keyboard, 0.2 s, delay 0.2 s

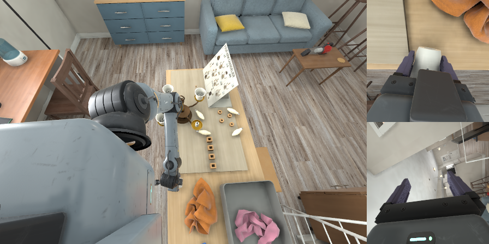R 452 241 -420, 98 -18 3, 16 95 26, 94. L -37 906 42, 14 99 -2, -10 0 -100, 67. Base. Head 85 63. Camera 1756, 0 89 45, 100 0 0

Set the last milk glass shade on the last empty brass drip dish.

L> r44 s1 x5
